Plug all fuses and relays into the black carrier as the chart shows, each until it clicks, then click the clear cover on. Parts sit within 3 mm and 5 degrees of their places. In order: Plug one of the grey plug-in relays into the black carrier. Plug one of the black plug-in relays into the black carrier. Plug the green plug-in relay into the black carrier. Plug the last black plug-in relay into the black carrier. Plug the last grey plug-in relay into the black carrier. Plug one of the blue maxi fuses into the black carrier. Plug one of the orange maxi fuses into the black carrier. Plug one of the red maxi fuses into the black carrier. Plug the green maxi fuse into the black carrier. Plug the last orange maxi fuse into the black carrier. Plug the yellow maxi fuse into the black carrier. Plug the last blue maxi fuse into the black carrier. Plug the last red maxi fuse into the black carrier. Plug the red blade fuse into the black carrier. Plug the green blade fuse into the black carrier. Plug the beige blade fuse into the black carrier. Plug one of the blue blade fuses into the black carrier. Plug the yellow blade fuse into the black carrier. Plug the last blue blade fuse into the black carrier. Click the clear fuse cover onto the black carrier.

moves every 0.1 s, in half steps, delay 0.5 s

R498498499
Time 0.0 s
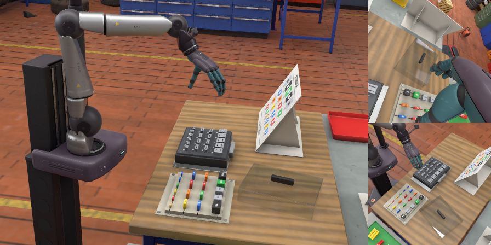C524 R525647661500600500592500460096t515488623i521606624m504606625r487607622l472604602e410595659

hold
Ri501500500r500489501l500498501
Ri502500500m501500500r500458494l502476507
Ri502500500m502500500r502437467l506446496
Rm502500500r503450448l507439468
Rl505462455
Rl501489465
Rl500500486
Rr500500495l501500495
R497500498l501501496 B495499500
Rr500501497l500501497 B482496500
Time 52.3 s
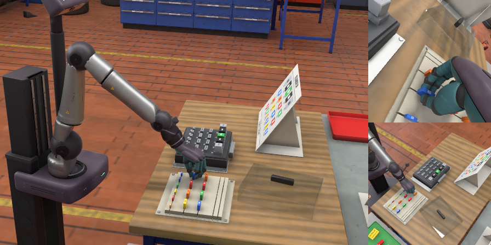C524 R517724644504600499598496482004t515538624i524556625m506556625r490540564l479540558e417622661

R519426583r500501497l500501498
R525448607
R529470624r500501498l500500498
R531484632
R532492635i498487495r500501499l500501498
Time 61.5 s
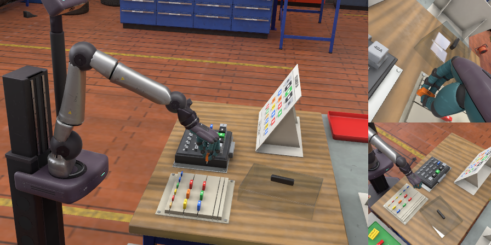C524 R529708657504600499598496482003t515536624i523555625m505554625r490541557l479540553e419622664

R509496638e527514553
R510496633
R509500623
R506508596
R503516567
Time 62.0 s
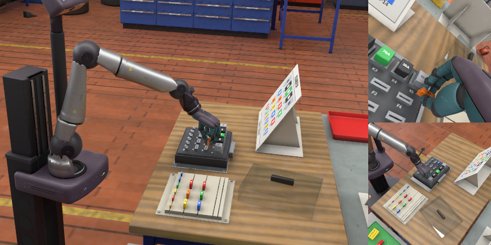C524 R532707684504600499598496482003t515536624i523555625m505554625r490542556l478542551e422623671

R499516537
hold
R499504506
hold
hold
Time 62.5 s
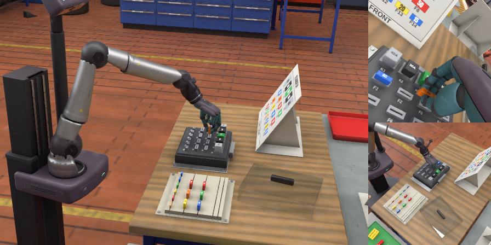C524 R534708708504600499598496482003t515536624i523555625m505554625r490542556l478542551e427627680

Rt501524490i498487494r500501500
hold
R497500498500496500500
R497500498500494500500
R497502498
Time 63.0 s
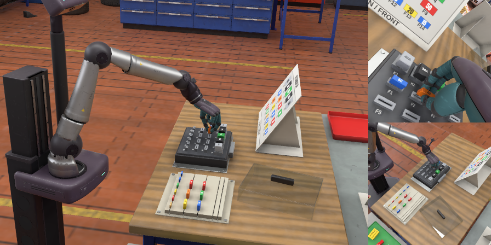C524 R535710711504600499598496482003t515536624i523555625m505554625r490542556l478542551e428627682

R498504499
R498508499
R498510499
R497518498
R495524497
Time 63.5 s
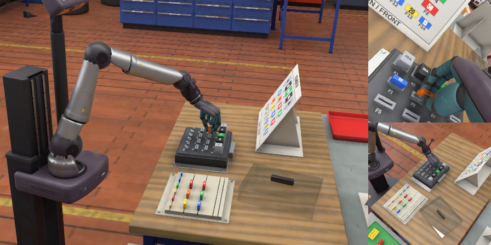C524 R535710711504600499599496484003t514536624i524554625m505554625r490543556l478542551e428627681

R495534497
R494538499
hold
hold
R497512498t504524490i497488495
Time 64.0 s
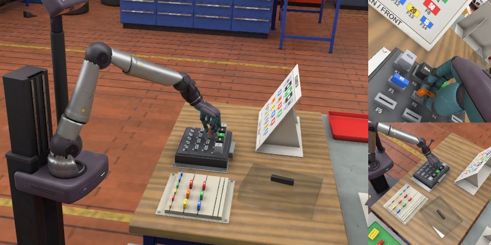C524 R535712711504600499599496484003t514536624i524554625m505554625r490543556l478542551e429627682

R498506499
R498504499
hold
hold
hold
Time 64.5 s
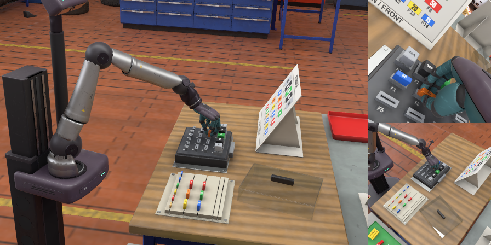C524 R535714711505600499599495484003t515536623i524554625m505554625r490543556l478542551e429628682

R498504499t501513496i498494498m500494497
R498498499t499500500i500499500m500499500
R498482499t500498500i500502500m500502500
R498464496t500496500i500504500m500504500
R492448482t500493500i501509500m500510500r500499502l500499501
R487442460t500493500i500509500r500500504l501498505
R479456425t500497500i499506500m501506500r500499503l500499504
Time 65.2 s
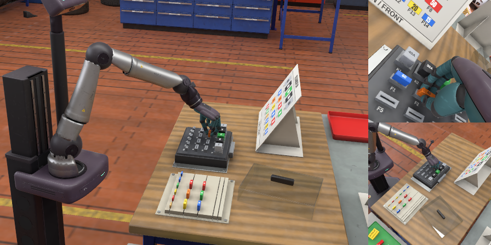C524 R535714711504600499599496484005t515535624i524555625m505555625r490543556l478542551e429628682

R473474396i499502500r500498506l501498504
R466488376r500498505l500499504
R464496368500502500500r500499505l501499504
R463498365r500500502
R462500364r500500502
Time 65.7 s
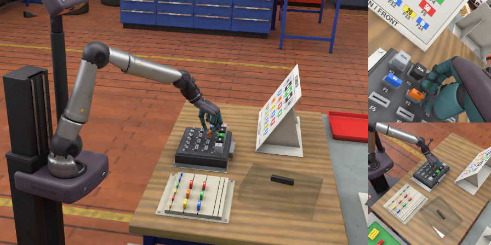C524 R533706706504600499599496484023t515527624i524565625m506565625r490542559l478540554e425625678

R462500364l500500501
R462500364
R463500362498502499500
R463500362
R463500362
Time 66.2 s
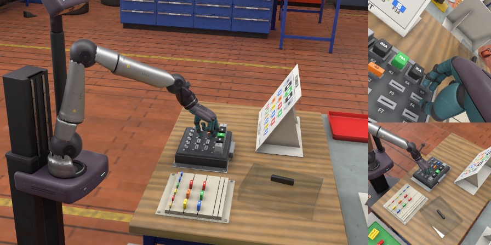C524 R527705681504600499599496484022t515528624i524565625m506565625r490540565l479539559e416622668

R462504364500502500500
R464516368
R466536373
R471566395
R478588420
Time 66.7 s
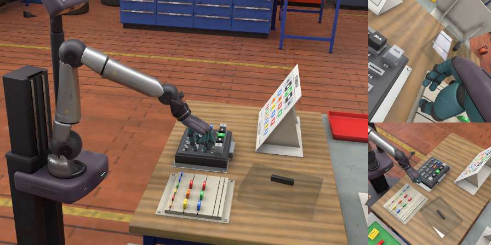C524 R520705654504600499598496483022t515528624i524565625m506565625r490540566l479539560e409620663

R484590449
R489578471
R494550487
R496526495500502500500
hold
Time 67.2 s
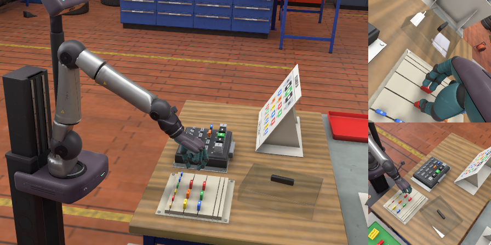C524 R515714632504600499598496482022t515528624i524565625m506565625r490540566l479539560e412621660

hold
hold
Rt500504500i500496500m500495500
hold
R496500500i500496500m500495500
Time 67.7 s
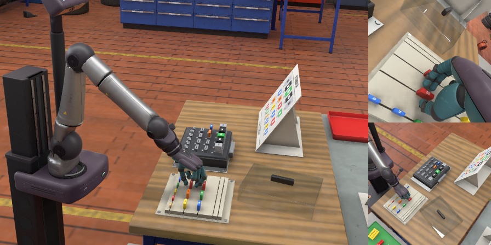C524 R514724628504600499598496482022t515528624i524565625m506565625r490540566l479539560e417622657

Rt500503500i500495500m500495500
Rt500503500m500495500
Rt500503500i500495500m500495500
Rt500503500i500495500m500495500
Rt500501500i500495500m500499500
Rt500503499i499498499m500498499
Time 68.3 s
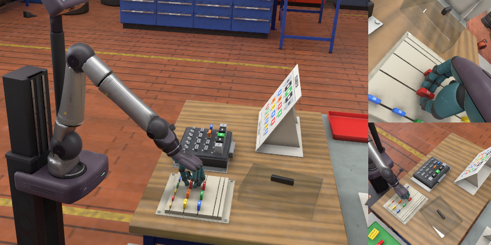C524 R514724628504600499598496481012t515532624i524560625m506559625r490540566l479539560e417622657

Rt501514495i498494497m499493496r500500498l500501498
Rt503524491i497490495m499489494r500500497l501500497
Rt503526489i497488495m499487493l501501497
R498496499r500500497l501501497
R498480499t503524490m499487493r500500497
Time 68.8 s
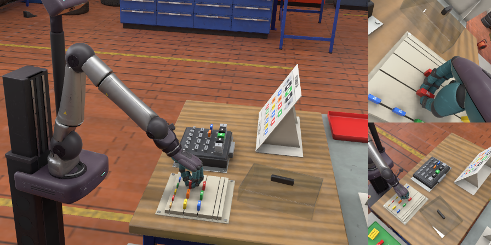C524 R514724628504600499598496481007t515534624i524555626m506555626r490540566l479539560e417622657

R500462504r500500497l500500498
R505446524i498487495r500500497l500500498
R510440550
R520448581i498488495r500501497l500501498
R526458606
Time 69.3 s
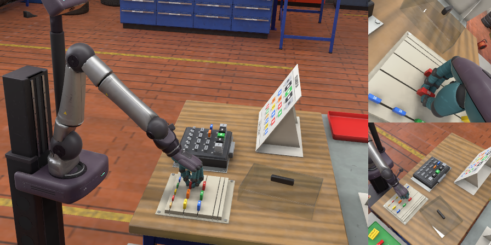C524 R514724628504600499598496481003t515537623i523555625m507555625r490540562l479540555e417622657

R531468625
R534472631r499501499l500501499
R533474633
R532474635
R532474635r500501499l500500499
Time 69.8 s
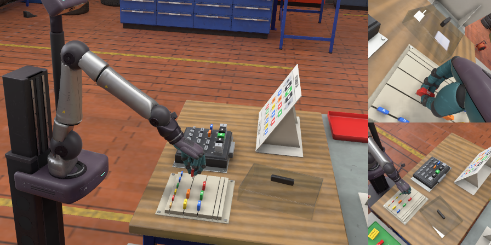C524 R516714638504600499598496481003t515536624i524554625m508555625r490541558l479541552e412621661

R534474636501500498500
R534476636
R533476633
R530484627e534512548
R527494616
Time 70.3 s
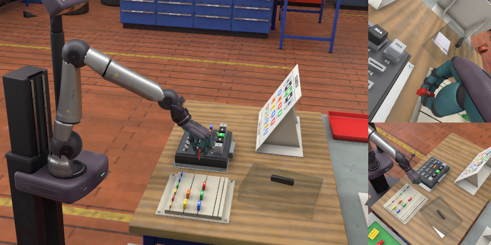C524 R523709664504600499598496482003t515536624i524554625m508555625r490542557l478542551e413621666

R520514588
R513526556
R504526528
hold
R498506503
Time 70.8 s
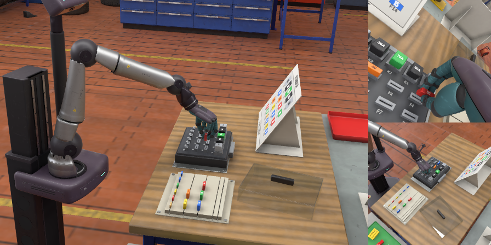C524 R530705690504600499598496482003t515536624i524554625m508555625r490543556l478542551e419623674

hold
hold
hold
R497500498
R498502496
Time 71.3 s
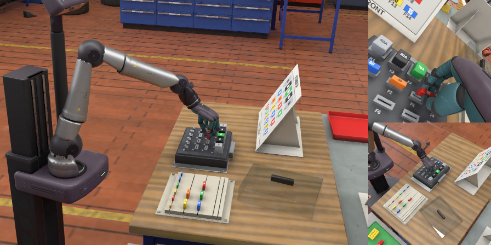C524 R532709698504600499598496482003t515536624i524554625m508555625r490543556l478542551e423625678

R498504496t504524490i497489495m497486493
R498506496
R498508499
R498510499i498487495m502489495
R497516498
R496526500
R494536499t503524490i497489495m500488493
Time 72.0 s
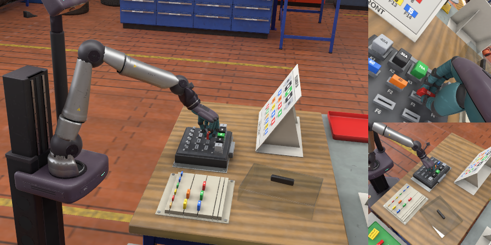C524 R532710697504600499598496482003t515536624i523555625m503554625r490543556l478542551e423625678

R492538498
R492532498
R494526499
R497512498
R498506499
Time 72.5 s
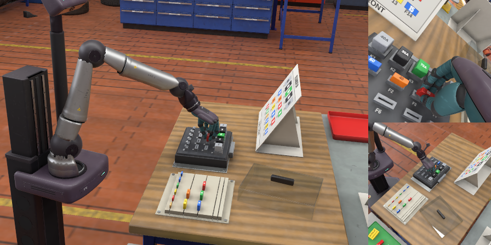C524 R532713697505600499598495482003t516536624i524554625m506554626r490543556l478542551e424625679

R498504499
hold
hold
hold
R498502499t502518493i498491496m500490495
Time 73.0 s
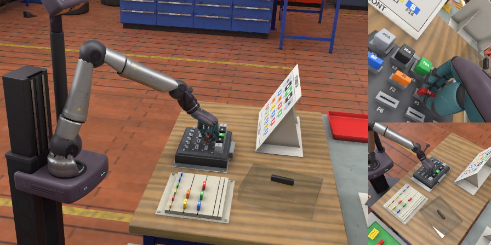C524 R532714697505600499598495482003t515537623i523555625m505555625r490543556l478542551e424625680

R498498499t501506498i499497499m500497499
R498482499t500499500i500501500m500501500
R498464496t500497500i500503500m499503500
R495448481t500496500i500505500m500505500
R491444460t500493500i500509500m500509500r500500503l501498504
R490460427t500495500m501507500r500499504l500499503
R485480399r500498507l501498506
R484496377l500499503
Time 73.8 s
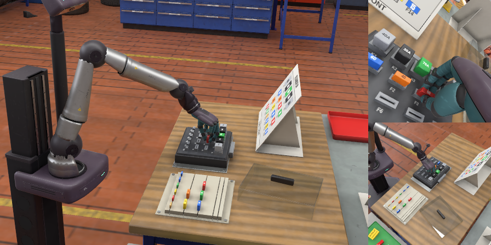C524 R532713697504600499598496482007t515535624i523556625m506556626r490543556l478542551e424625679

R481504366t500500501r500501503l500500503
R481506363r500500502l500500502
R482506362r500500502l501499502
R482508362l501500502
R482508362r500499501l501500501
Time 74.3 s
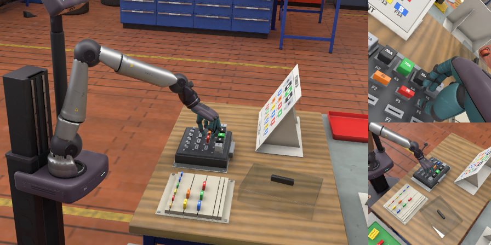C524 R531706686504600499598496482022t515529624i523565625m506565625r490541562l478540556e419623672

R482508362l500500501
R481508359
R481508359
R481510359
R482514362
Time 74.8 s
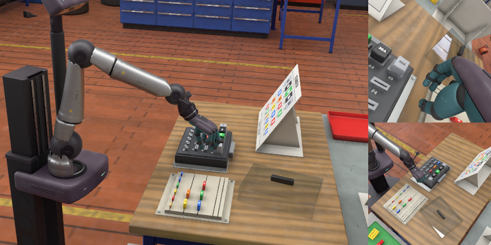C524 R528707659504600499598496482022t515528625i523566625m506565625r490541565l479539559e416622665

R481524366
R482546380
R484568400
R488574433
R493568461
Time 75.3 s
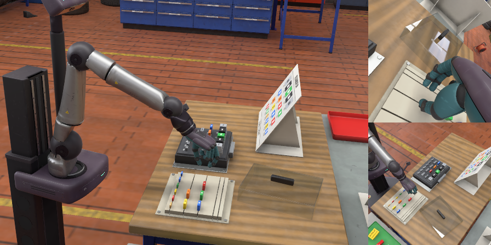C524 R525709632504600499598496482022t515528625i523566625m506565625r490540566l478539560e419622658

R494544483
R497524494
hold
R498502499
hold
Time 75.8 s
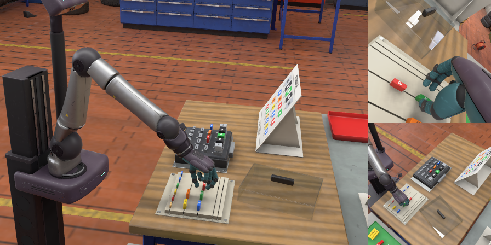C524 R522720612504600499598496482022t515528625i523566625m506565625r490540566l478539560e425625648

hold
Rt500506500i500496500m500495500
hold
Rt500506500i500496500m500495500
Rt500505500i500496500m500495500
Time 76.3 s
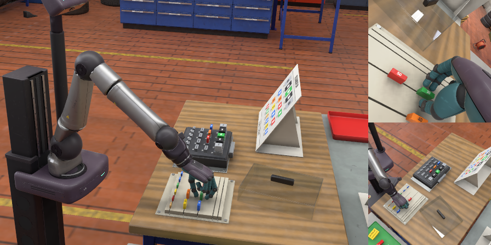C524 R522724610504600499598496482022t515528625i523566625m506565625r490540566l478539560e426626647

Rt500505500i500496500m500495500
Rt500505500i500495500m500495500
Rt500500499i500495500m500500499
Ri500495500m500500499
Rt501514496i499496498m500494497l500500499
Rt502525492i498493497m499489496r500500497l501500497
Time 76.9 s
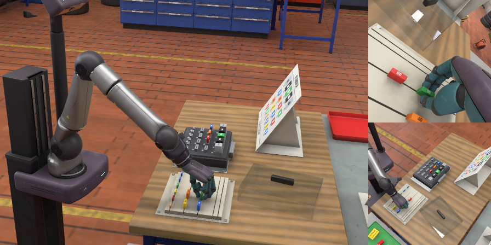C524 R522724610504600499598496482008t515536625i523559625m506558626r490540566l478539560e426626647

Rt503532487i498489495m499486494
Rt503529487i498487494m499486493r500500497l501501497
R500488500m499485492r500500497l501501497
R499470502
R500448512r500500497l500500498
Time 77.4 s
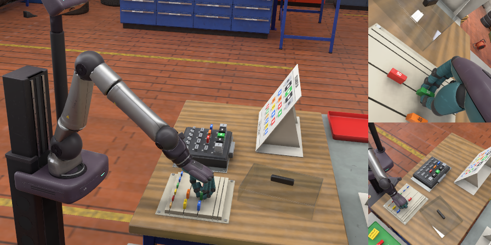C524 R522724610504600499598496482004t515538625i523557625m506557625r490540565l479539558e426626647

R502430532
R505430563r500501497l500500498
R507442595
R509460619
R510476633r500501499l500501499
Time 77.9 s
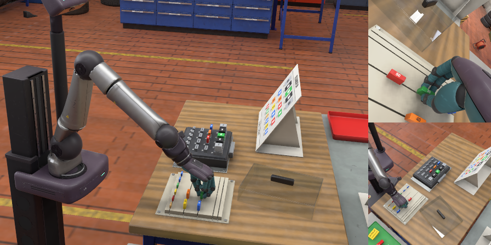C524 R522721611504600499598496481003t515539625i524557625m505557626r490540560l479540554e425625648

R511484639
R513486640
R512488642m500485492r499501499l500501499
R512488642
R510488641
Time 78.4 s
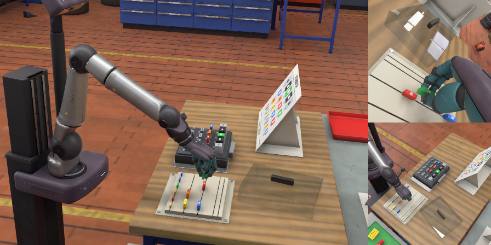C524 R524711628504600499598496482003t515539625i524557625m505557626r490541557l479540552e419622658

R512488642
R511490639
R511490634
R509496614
R505510586
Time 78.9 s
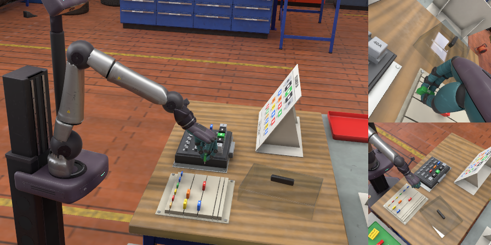C524 R527708656504600499598496482003t516539625i524557625m508557626r490542556l478542551e416622665

R501516554
R500514528
hold
hold
Rt503527488m497484492r500501499
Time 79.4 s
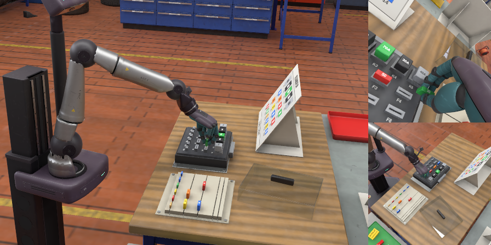C524 R529708681504600499598496482003t516539625i524557625m508557626r490542556l478542551e419622671

hold
hold
R495498497
R493500496
R493502496
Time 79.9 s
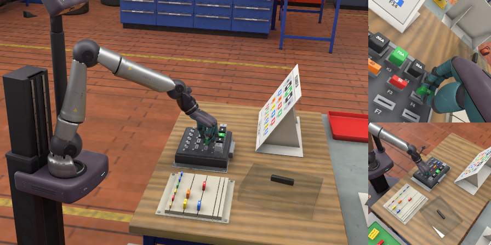C524 R530710684504600499598496482003t515539625i524557625m506557626r490542556l478542551e420623673

R495504497t500528487i497485494m504488493
R497506498
R498510499
R497518498t499528487m502488493e506504513
R496526500
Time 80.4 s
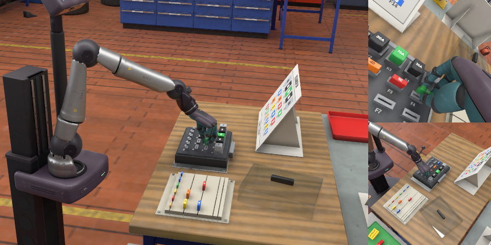C524 R529710684504600499598496482002t518538625i524558625m501553624r490543556l478542551e420623672

R493536500
R493544500t498528487
hold
hold
R496512500
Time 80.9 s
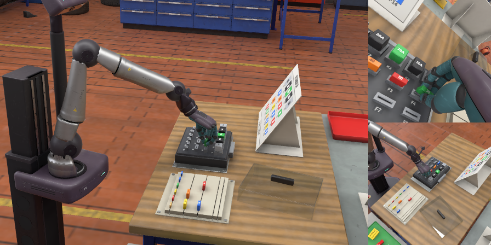C524 R529711684505600499598495481003t518538625i525557625m505554625r490543556l478542551e420623673

R498504499t502529487i496489495m500487494
hold
R498504499
hold
hold
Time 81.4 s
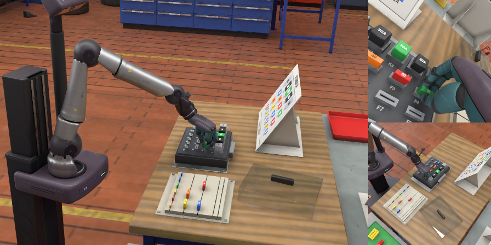C524 R529714684505600499598495482003t516539625i525556625m505556625r490543556l478542551e421623674

R498502499t502522491i499491496m501489495
R498498499t500507498i500497499m501496499
R498482499t500499500i500501500m500501500
R498464496t500497500i499503500m499503500
R492448482t500495500i500505500m499505500
R486442461t500490499i500509500m500509499r500498504l500499504
R480456428t499492500i500505501m501505500r500499503l500499503
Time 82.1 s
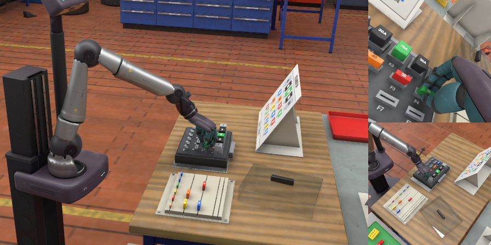C524 R529714684504600499598495482003t516539625i523557625m505557625r490543556l478542551e421623674

R473474400t499495500m502502500r500498507l501498506
R467488379t500499500i500499500r500499504l500499503
R464496368m501500500l500500503
R463498365t500501500r500500502l500500502
R462500364r500500502
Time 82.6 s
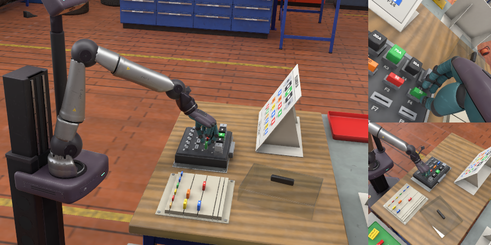C524 R528707681504600499598496482020t516530625i523565625m504565625r490541558l478541553e416622671

R462500364r500500502
R463500362r500500502l501500501
R464500363r500500502
R463504365
R464520368
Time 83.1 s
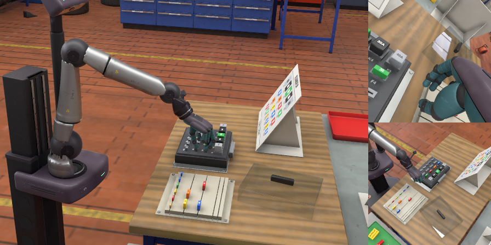C524 R522705657504600499598496482022t515528625i523565625m506565625r490540563l478540558e410621665

R466538376
R470568397
R477590421
R483592450
R491576472
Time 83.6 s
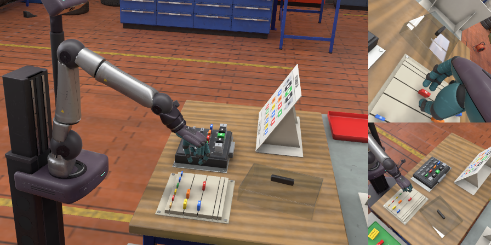C524 R516705631504600499598496481022t515529625i523565625m506565625r490540566l479540559e410620661

R494550487
hold
hold
hold
hold
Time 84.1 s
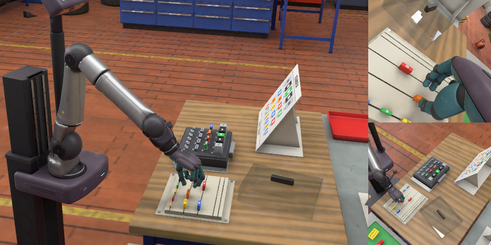C524 R511719613504600499598496482022t515529625i523565625m506565625r490540566l479540559e419622655

hold
Rt500506500i501496500m500495500
R497498501
Rt500506500i500496500m500495500
Rt500505500i500495500m500495500
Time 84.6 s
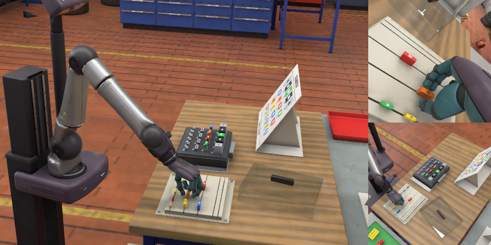C524 R511724612504600499598496482022t515529625i523565625m506565625r490540566l479540559e420623654

Rt500505500i500495500m500495500
Rt500505500i500495500m500495500
Rt500502499i500498500m500499499
Rt501512495i499496498m500495497r500500499
Rt502522491i498491496m500491495r500500497l500500498
Rt503528488i497488495m499487494
